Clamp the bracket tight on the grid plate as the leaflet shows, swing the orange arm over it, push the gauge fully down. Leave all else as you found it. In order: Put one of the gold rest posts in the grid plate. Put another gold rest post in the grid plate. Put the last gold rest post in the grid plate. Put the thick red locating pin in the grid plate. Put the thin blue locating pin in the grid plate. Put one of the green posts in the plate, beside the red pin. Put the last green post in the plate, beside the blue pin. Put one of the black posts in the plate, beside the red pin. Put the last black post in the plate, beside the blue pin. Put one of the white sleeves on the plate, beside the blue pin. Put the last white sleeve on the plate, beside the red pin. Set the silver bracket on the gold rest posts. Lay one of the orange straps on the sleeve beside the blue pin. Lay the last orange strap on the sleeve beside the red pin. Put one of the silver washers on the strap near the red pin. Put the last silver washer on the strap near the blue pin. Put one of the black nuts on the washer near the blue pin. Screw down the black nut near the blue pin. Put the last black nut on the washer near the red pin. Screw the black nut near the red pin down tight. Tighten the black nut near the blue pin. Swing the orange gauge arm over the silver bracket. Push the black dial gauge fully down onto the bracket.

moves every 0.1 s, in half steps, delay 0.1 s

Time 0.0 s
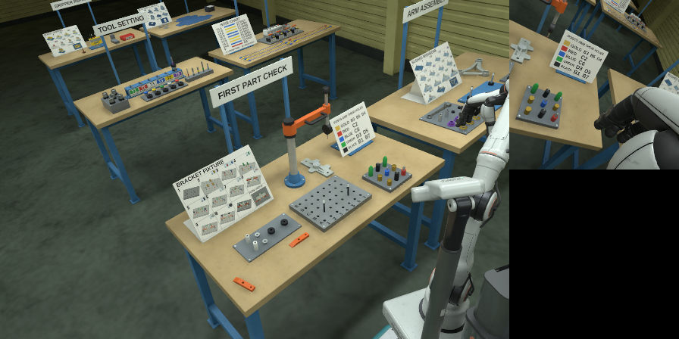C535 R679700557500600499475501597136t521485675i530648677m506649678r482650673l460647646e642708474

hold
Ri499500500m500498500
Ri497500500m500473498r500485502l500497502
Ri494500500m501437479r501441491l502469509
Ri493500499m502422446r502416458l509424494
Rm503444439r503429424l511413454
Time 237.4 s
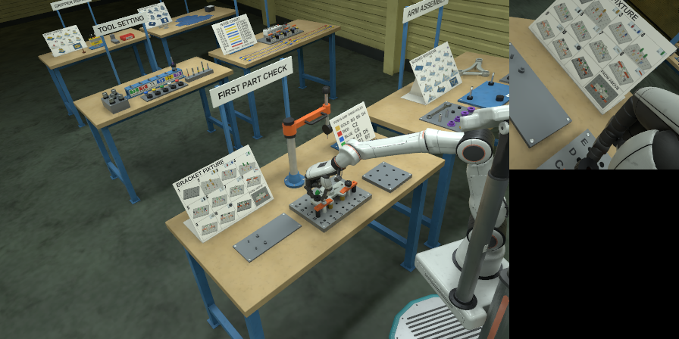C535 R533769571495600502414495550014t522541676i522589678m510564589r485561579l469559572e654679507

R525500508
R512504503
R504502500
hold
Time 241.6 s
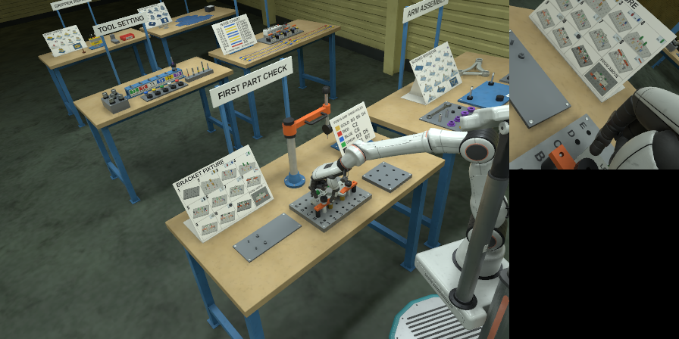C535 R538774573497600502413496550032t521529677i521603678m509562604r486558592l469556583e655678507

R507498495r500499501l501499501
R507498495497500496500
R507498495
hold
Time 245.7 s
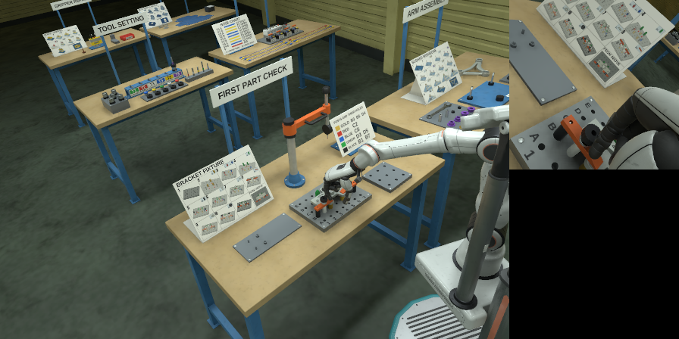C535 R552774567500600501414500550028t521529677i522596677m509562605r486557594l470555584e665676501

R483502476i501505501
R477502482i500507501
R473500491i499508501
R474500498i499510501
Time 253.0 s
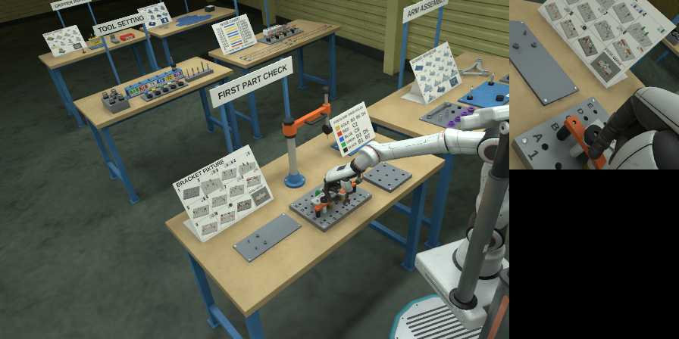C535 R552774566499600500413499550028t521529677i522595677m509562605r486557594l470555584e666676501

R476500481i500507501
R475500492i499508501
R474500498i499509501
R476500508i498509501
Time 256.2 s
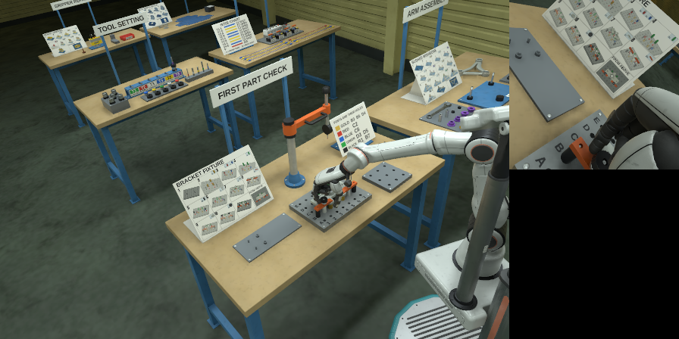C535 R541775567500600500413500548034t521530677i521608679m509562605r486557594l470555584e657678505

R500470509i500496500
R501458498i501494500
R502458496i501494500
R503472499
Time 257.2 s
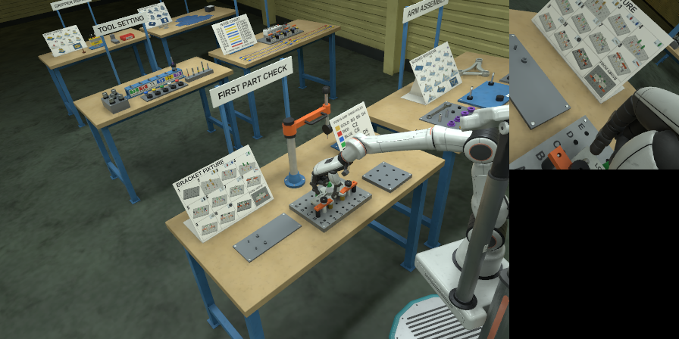C535 R540767571500600500413500549033t521529677i521605678m509562605r486557594l470555584e657678506

Rt500467501i506533501m497531559
Rt500463498i507532499m499576564
Rt500472496i508520498m501574542
Ri507512497m503549512
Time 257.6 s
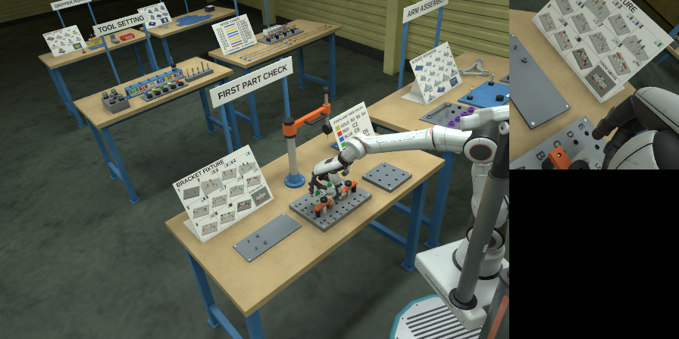C535 R540767571500600500413500549095t521498678i527637680m506592666r486557594l470555584e657678506

Rm502523500
hold
R503498499500498500500t500502501i500499500m500495500
R500498500500486500500t500508502i500493500m500489500
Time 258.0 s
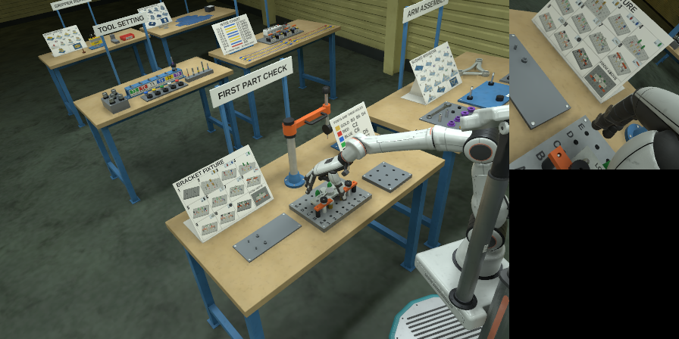C535 R540767571500600500413500549136t521484675i534646678m509647678r486557594l470555584e657678506

R500500500502474501500t500511502i500490500m500488500
R499500502501462503500t500513501m500490500
R499500502499456502500i500492499m500488500
R499502502499452502500i500490500m500488500
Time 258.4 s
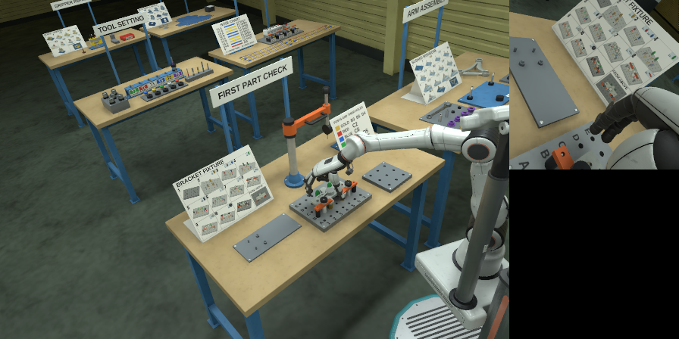C535 R540767571499600501404499529114t521498679i533635678m509632678r486557594l470555584e655679509

R499504502499448502500t500504499i500489500m500488500
R500502504499444502500t500509499i500489500m500488500
R498502504499444502500t500510500i500489500m500488500
R499504502499444502500t500510500i500489500m500488500
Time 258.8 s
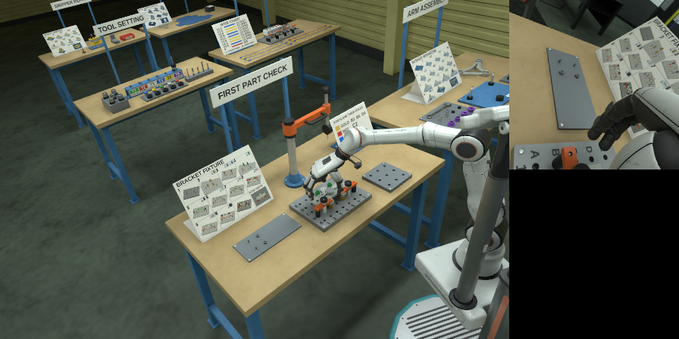C535 R539768572499600501400499495095t521504677i533622678m509618678r486557594l470555584e651681514

R499504502497444501500t500511500i500489500m500488500
R499504502497444501500t500510500i500488500m500495500
R499504502497444501500t500510500i500490500m500495500
R501510503497450501500t500511500i500494500m500498500
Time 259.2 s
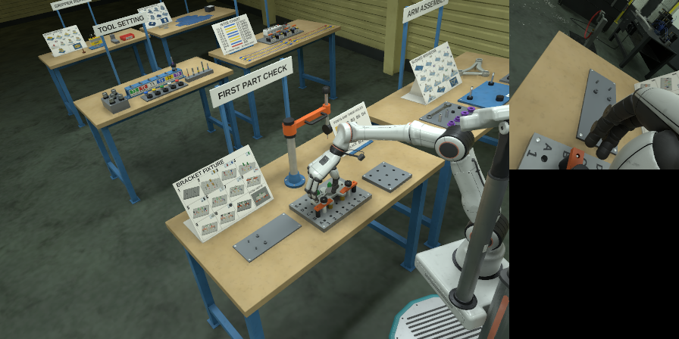C535 R538769572497600500412498453067t521517677i533608678m509604678r486557594l470555584e643686524

R501518503496460498500t500511500i500497500
R502524501496474498500t500503499i500497499m500498499
R501526498t501510498i500493499m500494498r500500497l500501497
R503518499t500501500i501500500m500499500r500500501l501500500
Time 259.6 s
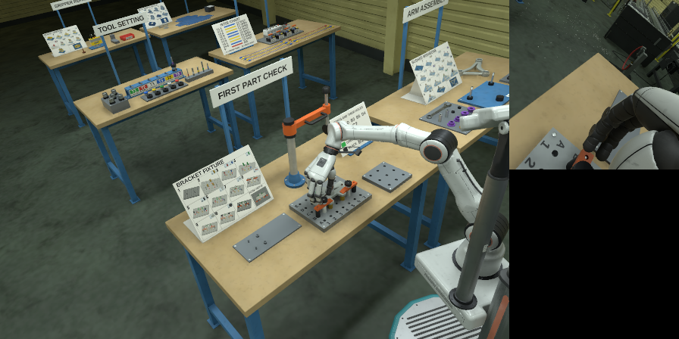C535 R538773573497600498430496429051t521528676i533600678m509601678r486557594l470555584e634694532

Rt501508500i500498500m500498500r500500499l501500499
R503500499t500499501i500504500m500504501r500500502l500499502
Rl500500501
Rt499499500i500501500m500500501
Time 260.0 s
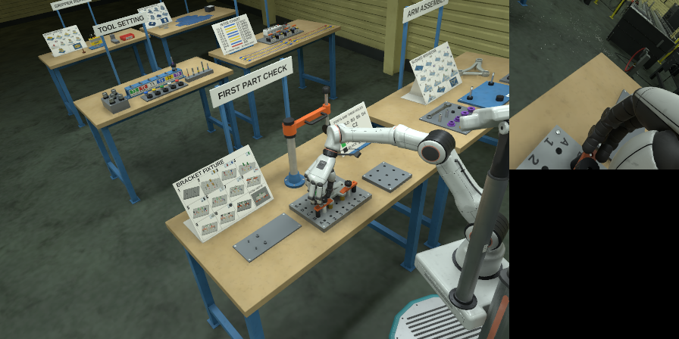C535 R538775573498600497430496429045t522534676i534600678m509600678r486557593l470555584e634694532

Rt500505500i500497500m500496500
Rt500505500m500495500
R504498497t500505500i500496500m500495500
Rt500504500i500497500m500495500
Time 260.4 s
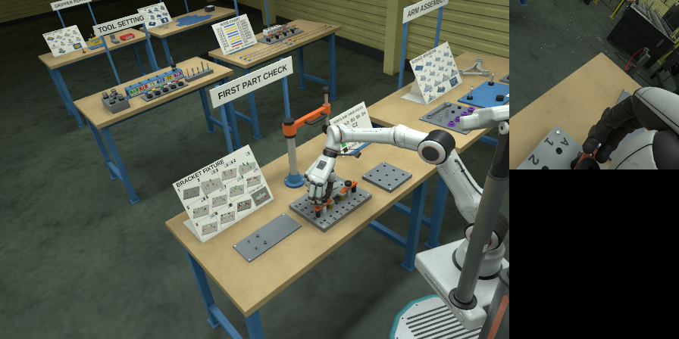C535 R538775573498600497430496429039t522537677i533598678m509597678r486557594l470555585e634694532

Ri500497500m500495500
R501498498t500504500i500496500m500495500
Rt500499500m500495500
Ri500496501m500495500
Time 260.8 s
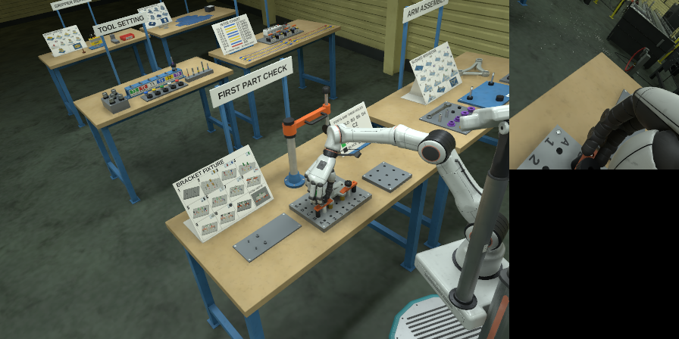C535 R538775572498600497430496429031t522539677i534593678m509591678r486557594l470555585e634694532

Ri500496501m500495500
Ri500495500m500495500
Ri500493500m500498500
Ri500494500m500500499
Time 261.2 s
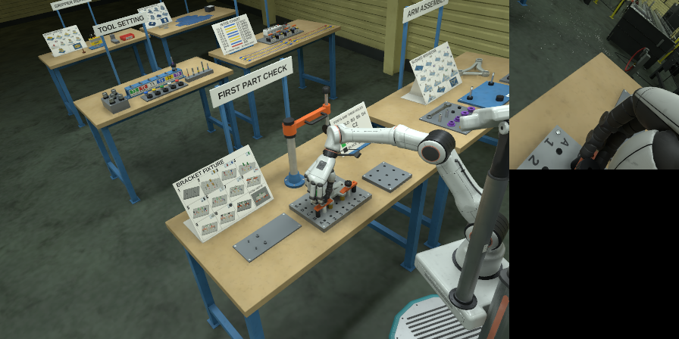C535 R538775572498600497430496429028t522538677i534588678m509586679r486557594l470555585e634694532

Rt500502500i500499500m500498500
Rt501513497i499495497m500493497r500500498l500500498
R504498500502506501500t501522494i498491496m500489496r500500496l501500496
R504498500502514501500t501522494i498490496m500489495r500500496l501501496
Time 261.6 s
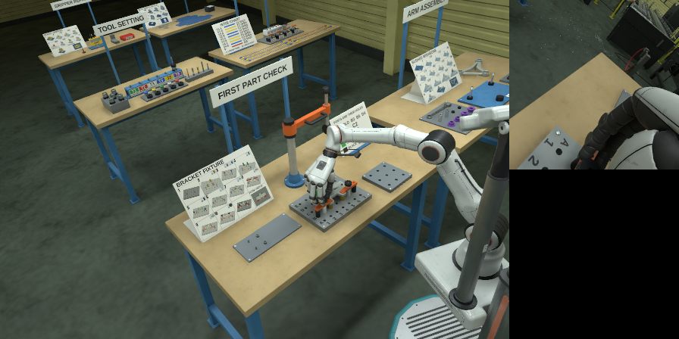C535 R538775572498600497430496429026t522539677i534586678m509585678r486557594l470556584e634694532

R503496499500524500500i498489497r500500496l501501496
R503496499500536500500t503523493i498488496m499487494r500500496l501501496
R503496499500542500500t504525493m499486494r500500496
R502496501502544501500t506528492i498487496m499484494r500501496l500501497
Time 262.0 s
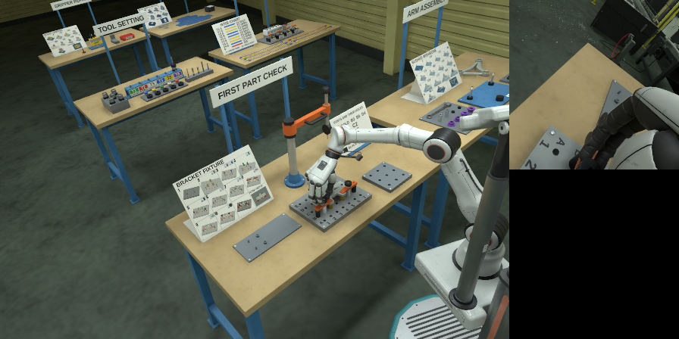C535 R538776572498600498416497446023t519540676i534585678m509586678r486557587l470557578e640689527

R502496501502542501500t507529491m499483493r500501496l500501497
R504496500501542503500r500501496l500501497
R504496500501544503500i497487495r500501496l500501497
R504496500502544501500
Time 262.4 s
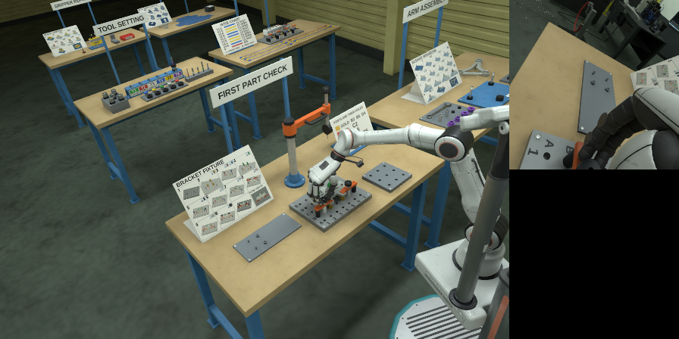C535 R538776572497600498405497470023t519541676i535585678m510586678r486558583l470558575e644685522

R503496499502542501500t509529491r499502498l500501498
R502496501502544501500
R504496502502540501500
R504496500503532499500t511529491m498482492r500502499
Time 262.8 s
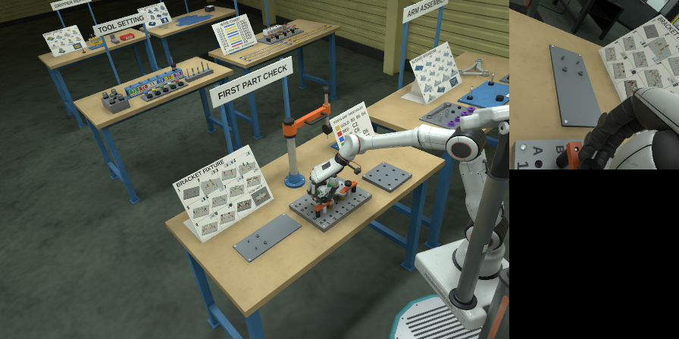C535 R538776572497600499400497502023t518541676i535584678m510586679r486559580l469559572e650681515

R504496500503522499500
hold
Rt513529491
hold
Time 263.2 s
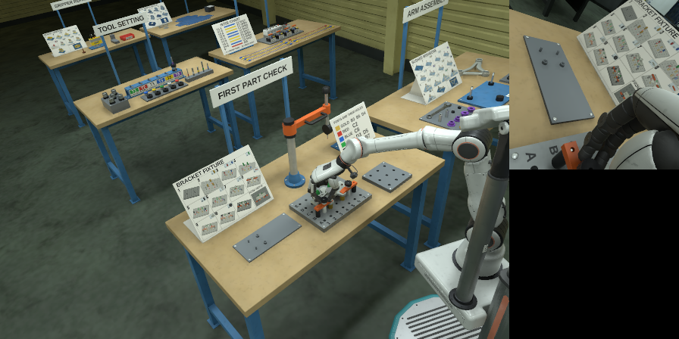C535 R538776573497600501402497518023t517541676i535584678m509586679r486561580l469559572e652680512

hold
R502496501500506500500
R503496499500512500500
R504496500500520500500t514530491i496486495
R504496500500528500500
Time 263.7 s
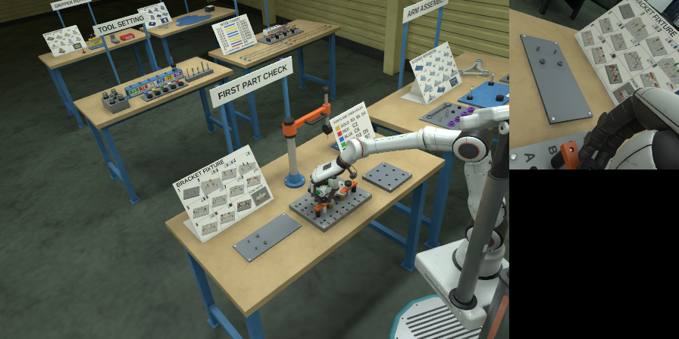C535 R538776573497600501403497523023t518541676i535585678m509586679r486561580l469559572e653679511

R504498500500528500500
R503498499500524500500
R503496499500518500500t515529491
hold
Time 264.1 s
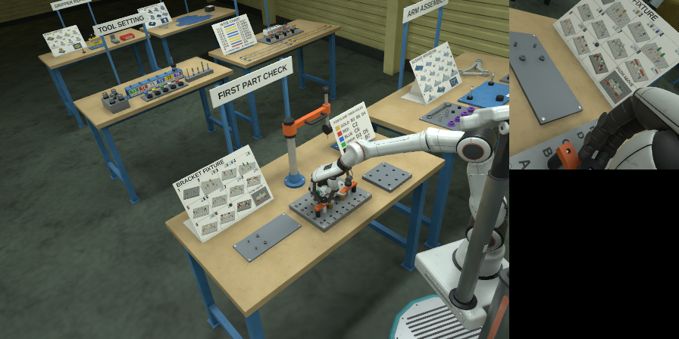C535 R538776573497600501407497538023t518541676i535585678m509586679r486561580l469559572e654679509

hold
Rt514530490i496483494m499486493
Rt513528491i496484494m499487493
R502498496t506514497i498492498m500494497
R503498499500500500500t500499500i501500500m501500500
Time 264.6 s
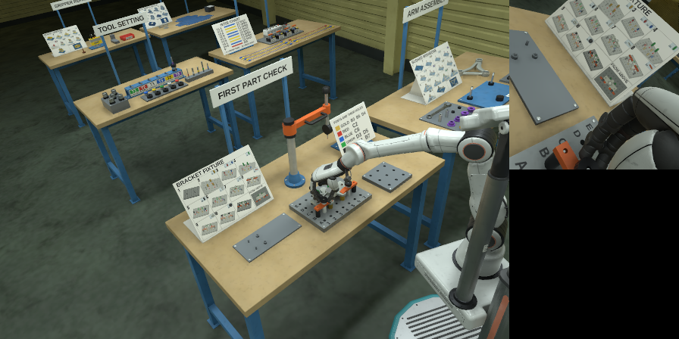C535 R538776573497600502409497541022t520541676i534587678m508582677r486561580l469559572e654679509

Ri501501500m501501501
Rt500499500i500502500m500502500
Rt501499500i499502500m500502500
Rt501497500i500503500m500503500
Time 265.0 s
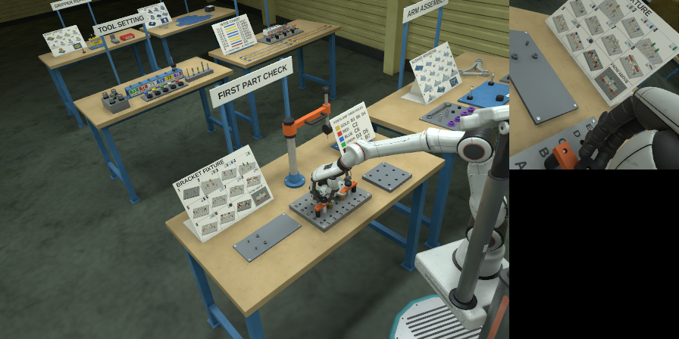C535 R538775573497600502409497541027t519538677i535589678m509585678r486561580l469559572e654679509

Rt501492500i500509500m500514500r500500504l500499502
Rt501489500i500512500m500520499r500499506l501497508
R503496499500496500500t501494500m500514500r500497510l500498506
R502494496500490500500t501500500i499505500m500505500l502497505
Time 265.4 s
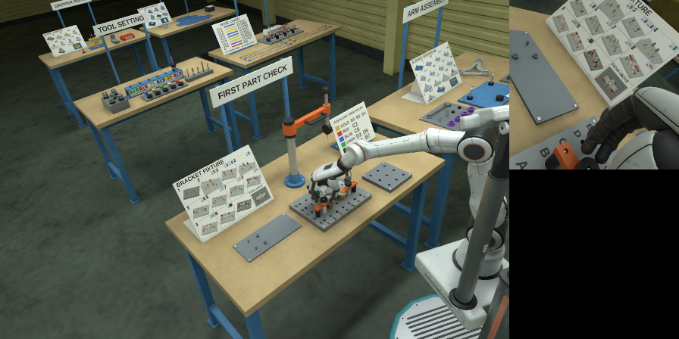C535 R538776573497600502409497540049t521529677i534599678m509601678r486560584l469557577e654679509

R502496496500494500500m500499500r499500504l501498504
R501500498500506500500r500500503l501498504
R503500499500510500500m500499500r500500503
R503498499500506500500l500500502
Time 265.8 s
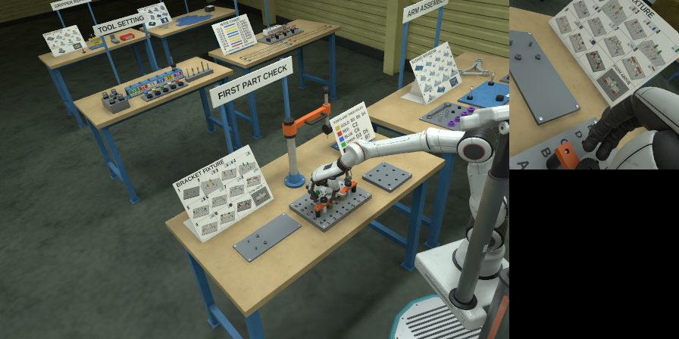C535 R538775573497600501409497541050t521531677i534602679m509602678r486558592l470554583e654679508

R503498499r500499502l500501502
hold
Ri500498500
Rt500505500i500493500m500495500
hold
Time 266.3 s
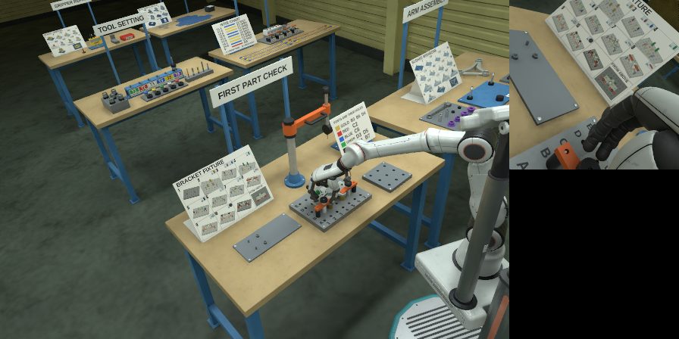C535 R538775573497600501409497541049t521531677i534602678m509602678r486557594l469555584e654679508

Rt500505500i500493499m500495500
Rt500504500i500493499m500495500
Rt500504500i500494500m500495500
Rt500504500m500495500
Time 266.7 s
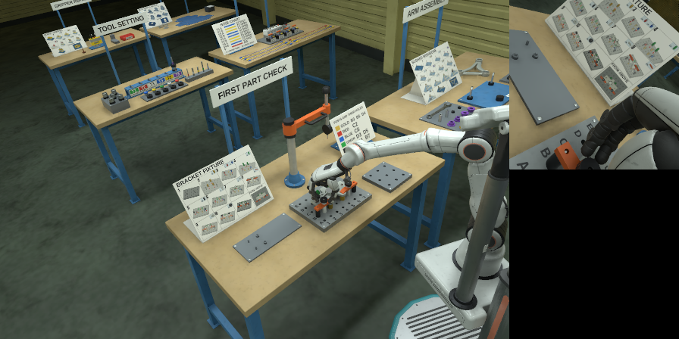C535 R538775573497600501409497541036t522537677i534593678m509596678r486557594l469555585e654679508

Rt500504500i500496500m500495500
Rt499500500i500494500m500495500
Rt500499500i500499500m500495500
Rm500495500
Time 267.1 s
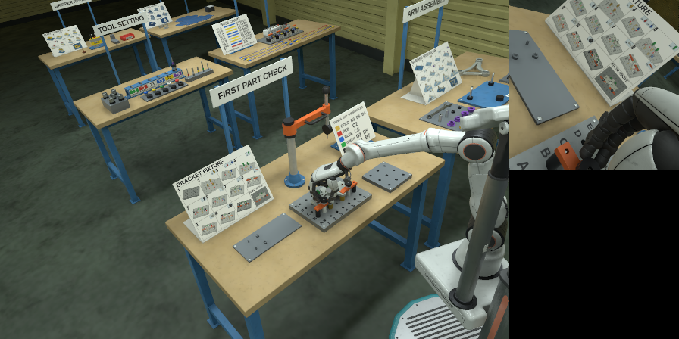C535 R538775573497600501409497541028t522539677i534588679m509589678r486557594l469555585e654679508

R503500499499500502500t500502500i500497499m500499500
Rt501513497i499491498m500496498r500500498l501501498
Rt501521494i498488496m500493496r500500496l501501496
Rt501523494i498487496m500491496r500500496
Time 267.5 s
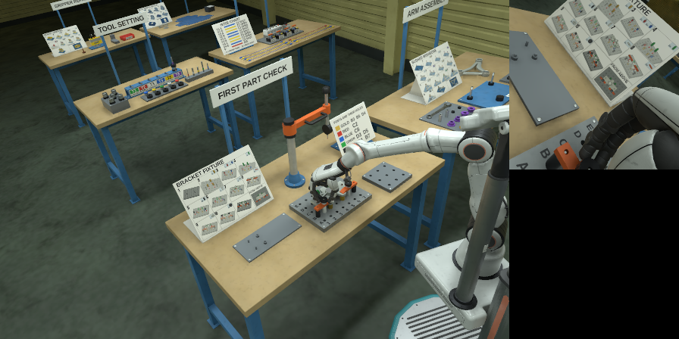C535 R538775573497600501409496541026t522539677i534587678m509587678r486557593l470555584e654679508

R503498499500506500500t501523494i498487496m500491496r500500496l501501496
R503498499500514500500t502526492i497485495m499490495r500500496l501501496
R503498499500522500500t502528491i497484495m499488495r500500496
R503498499500532500500t503529490m499487494r500501496l500501497
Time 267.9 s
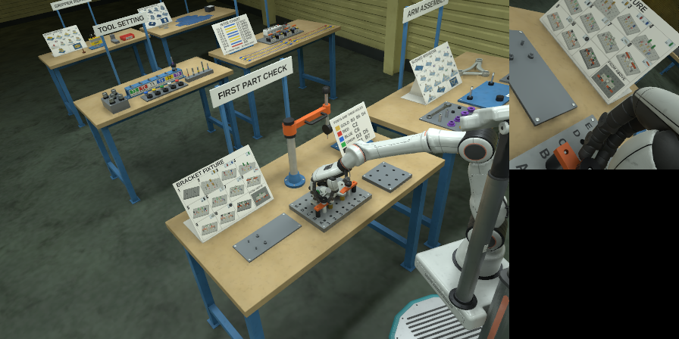C535 R538776573497600501411497546024t521541676i535586678m509586677r486557588l470557579e655679508

R503498499503536499500t505529491r500501496l500501497
R502498501503540499500r500501496l500501497
R502498501501542498500
R504498502500542500500t510529491i496486495r499501497l500501498
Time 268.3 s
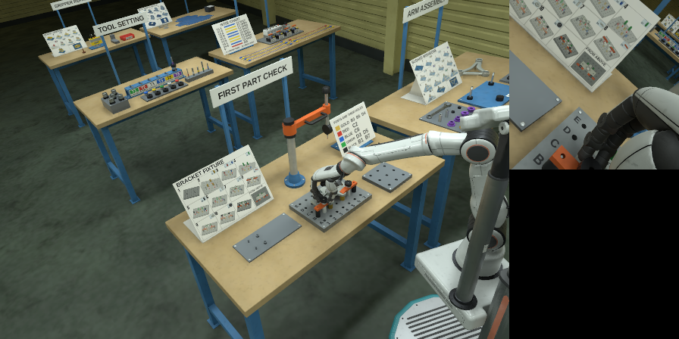C535 R538776572497600502426496567022t516542676i535584678m509587677r486558583l470558575e655678506

R504498502500540500500t513528491m499485494l500501498
R504498502501536498500
R504498502503526499500t516528491i496485494r500502499
hold
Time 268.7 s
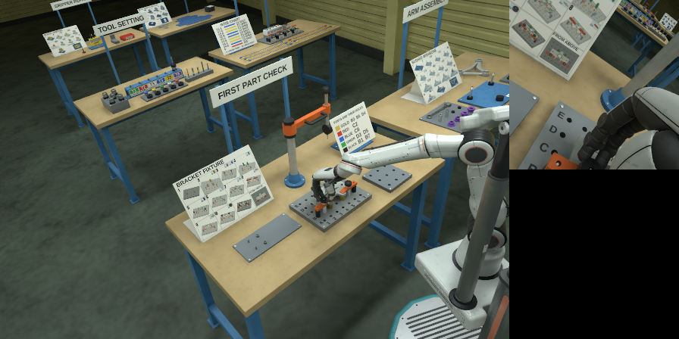C535 R539776573498600503450496587021t514542676i535585678m508584677r486559580l469559572e651679505

R499496497501504498500t515529491i496483494m500491496r500502499
hold
hold
R503498499t516529491i495482494
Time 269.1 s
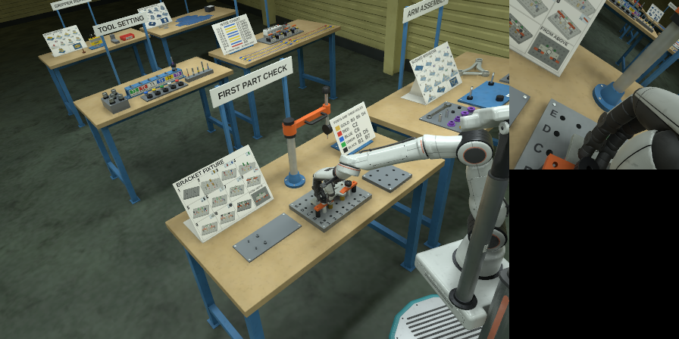C535 R539776573499600504453496588021t515543676i535586678m508583677r486561580l469559572e651679505

hold
hold
Rt517529491i496480493
R503498499500500500500
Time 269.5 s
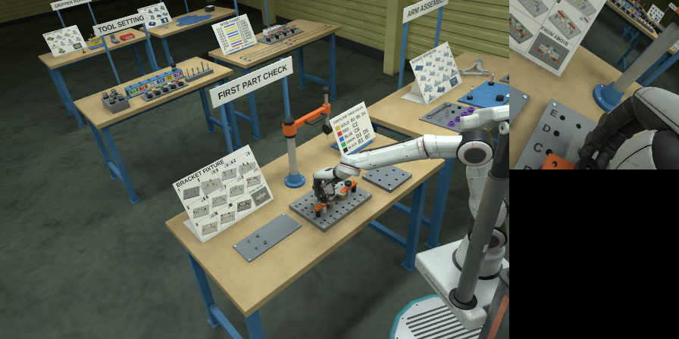C535 R539776573499600504452496588021t516543676i534587679m508583677r486561580l469559572e651679505

hold
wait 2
Rt513524493i496483494m500494497
R497498496t505509498i499494498m500498499
R495498496499504502500t500499500i500501500m500501500
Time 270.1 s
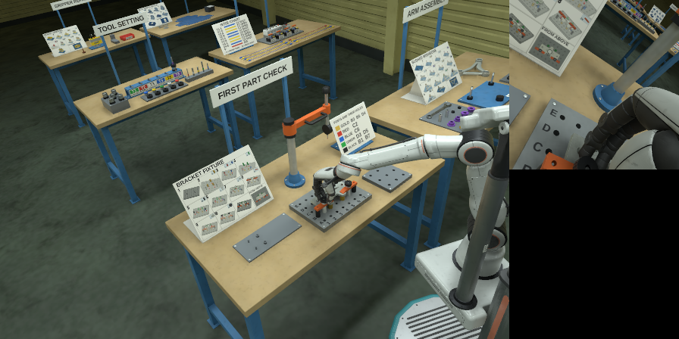C535 R539776573499600504452496587021t517542676i534587679m509583676r486561580l469559572e651679505

Rm500501500
Rt502498500i500502500m500502500r501500500l499500500
Rt502499500i500503500m500502500
Rt502496500i500506500m500506500r500499501l500499501
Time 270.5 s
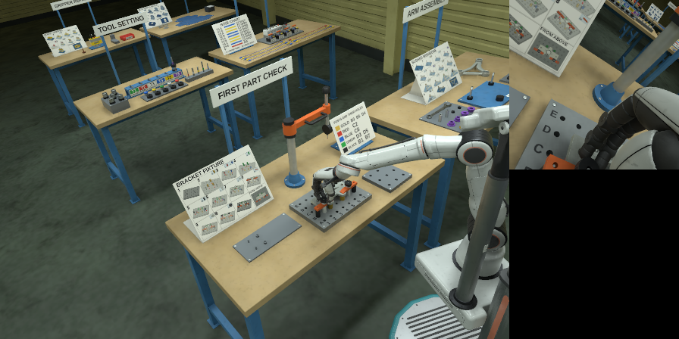C535 R539776573498600504453496588027t517539676i535589679m508586677r487561580l468559572e651679505

Rt503491500i499511499m500514500r499500505l501498505
Rt504489500i499511499m500517500r499498505l501499504
Rt503494500m500511501r500497509l501498508
Rt501500500i500503500m500503501r500499506l501499505
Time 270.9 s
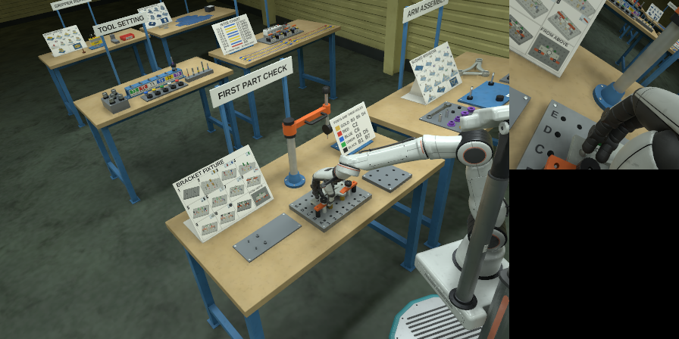C535 R539776573498600504453496588052t521529676i534602678m509602677r486558586l469557577e651679505

Rr500501505l500500504
Rt500502500r500500503l501500502
Ri500499500r500500503l501500502
R503494499
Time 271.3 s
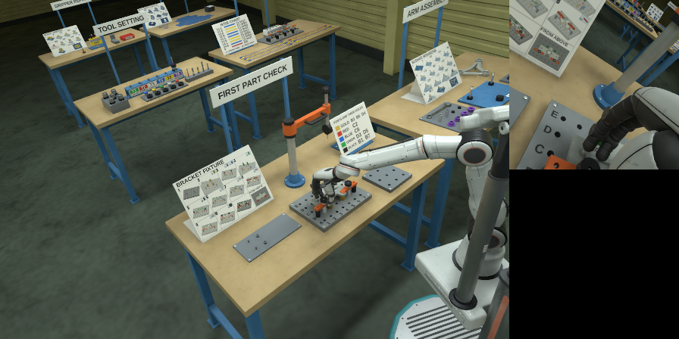C535 R539776573498600503453496588049t521531676i534602678m509602678r486558592l470556582e651679505

R504478502500494500500r500499502l500499502
R509462504500488500500
R521466512500474500500
R531482519498460499500
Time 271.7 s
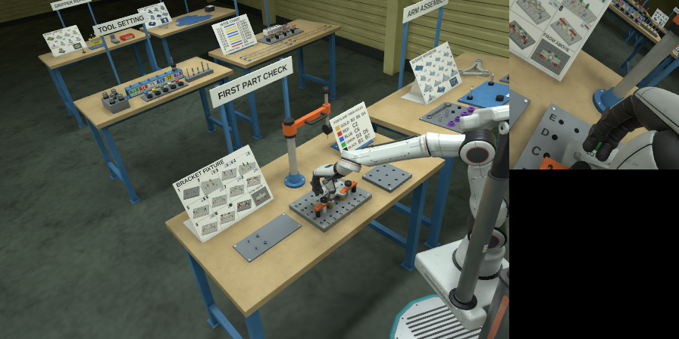C535 R540770574498600503444496583049t521531676i534601678m509601678r486557594l469555584e655678505

R532494525498458499500
R530496521500462500500
R527498518499464502500
R526498519499464502500
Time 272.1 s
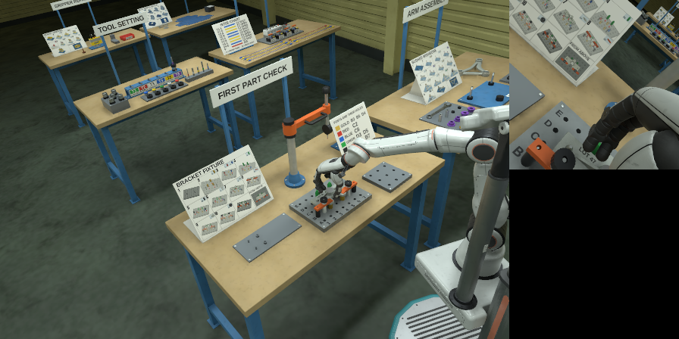C535 R546769578498600502424497565049t521531676i534601678m509601678r486557594l469555584e659678505

R526500519499464502500
R526500519499466502500
R528500520500464500500
R530500521500462500500
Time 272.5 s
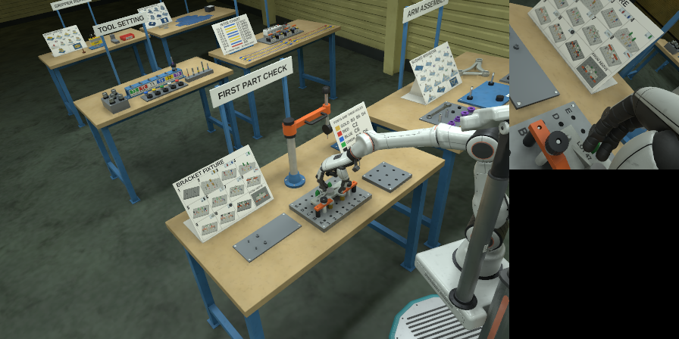C535 R551769582497600502410497543049t521531676i534601678m509601678r486557594l469555584e661677506

R530500521497460501500
R533500523497454501500
R536500526498448499500
R540500528498446499500
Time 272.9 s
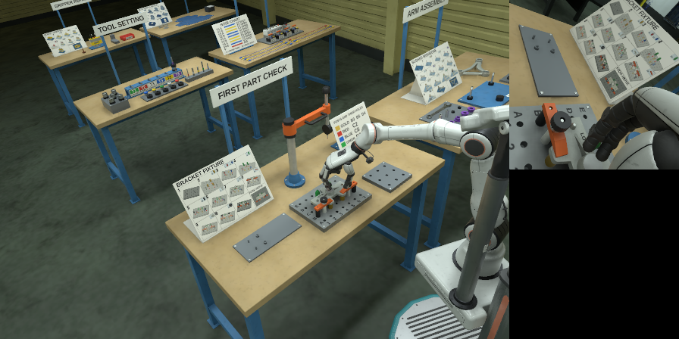C535 R558769588497600501400497505049t521531676i534601678m509601678r486557594l469555584e658679514

R540500528498446499500
R540502528498446499500
R540504528496446498500
R535510524497454496500
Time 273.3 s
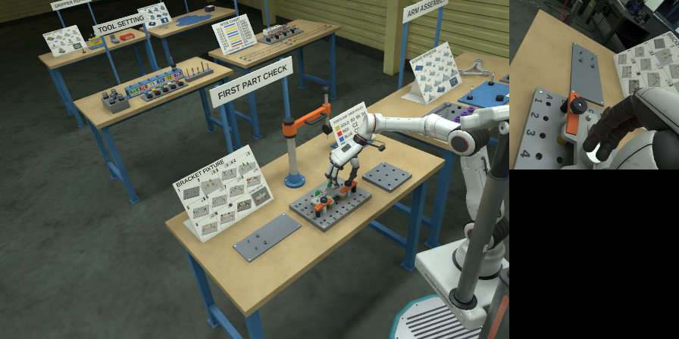C535 R566770594496600500406496465049t521531676i534601678m509601678r486557594l469555584e653684526

R528518520497464496500
R517524511497480496500
R508526502
R504518497
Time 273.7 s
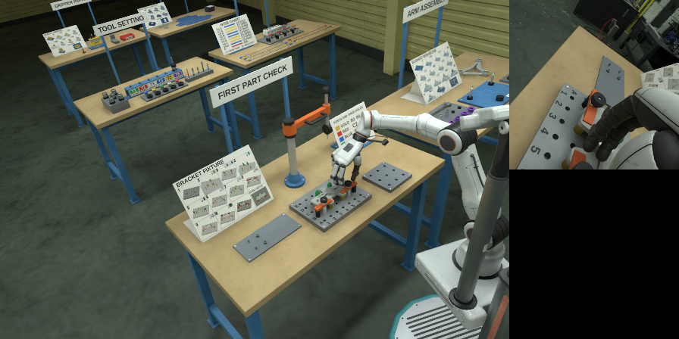C535 R569774597497600498414496450049t521531676i534601678m509601678r486557594l469555584e650688533

hold
hold
hold
R505500498t500504500i500496500m500496500
R507500499502498501500i500495500m500495500
